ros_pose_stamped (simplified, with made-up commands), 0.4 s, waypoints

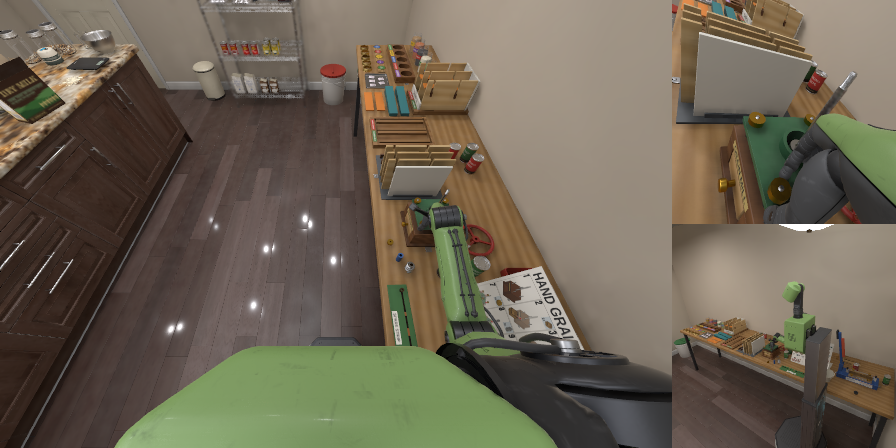R 543 -312 131, 9 12 -99, 77 -64 0, 18, tips 16 23 125, 16 70 126, 6 43 74, -10 40 66. Base. Head 0 58. Camera 119 0 803, 53 0 -85, 0 -100 0
pose: {position: {x: 0.5432, y: -0.3119, z: 0.1313}, orientation: {x: -0.902, y: -0.425, z: -0.069, w: 0.035}}
gripper: {position: 0.0183}
thumb: {thumb_x: 0.0156, thumb_y: 0.0231, thumb_z: 0.1247}
index: {index_x: 0.0156, index_y: 0.0696, index_z: 0.1256}
middle: {middle_x: 0.0064, middle_y: 0.0433, middle_z: 0.0742}
ring: {ring_x: -0.0099, ring_y: 0.0401, ring_z: 0.0661}
base: {forward: 0.0000, left: 0.0000, turn_left: 0.000}
head: {pan: 0.000, tilt: 1.011}

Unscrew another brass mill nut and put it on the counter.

pose: {position: {x: 0.5433, y: -0.3120, z: 0.1313}, orientation: {x: -0.902, y: -0.425, z: -0.069, w: 0.035}}
gripper: {position: 0.0078}
thumb: {thumb_x: 0.0151, thumb_y: 0.0313, thumb_z: 0.1242}
index: {index_x: 0.0146, index_y: 0.0636, index_z: 0.1256}
middle: {middle_x: 0.0064, middle_y: 0.0434, middle_z: 0.0744}
ring: {ring_x: -0.0099, ring_y: 0.0401, ring_z: 0.0662}
